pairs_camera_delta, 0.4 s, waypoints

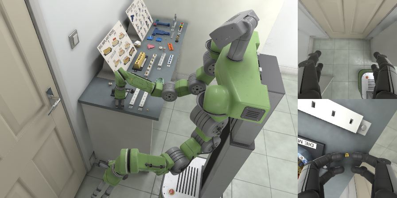R -199 36 1472, -15 70 69, 13 71 -69, 15, tips 18 -16 131, 18 15 131, -18 15 131, -18 -15 130. L -184 341 924, -47 52 71, 26 -68 68, 126, tips 18 74 147, 18 -74 147, -18 -74 147, -18 74 147. Base. Camera 1085, 3 -70 -71

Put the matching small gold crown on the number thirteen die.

R: position x=-1 y=+1 z=+1 rotation rx=+0.0 ry=+0.0 rz=+0.1 grip=+1 thumb thumb_x=+0 thumb_y=+0 thumb_z=+0 index index_x=+0 index_y=+0 index_z=+0 middle middle_x=+0 middle_y=+0 middle_z=-1 ring ring_x=+0 ring_y=+0 ring_z=+0 | L: position x=+0 y=+0 z=+0 | base forward=+0 left=+0 turn_left=+0.0
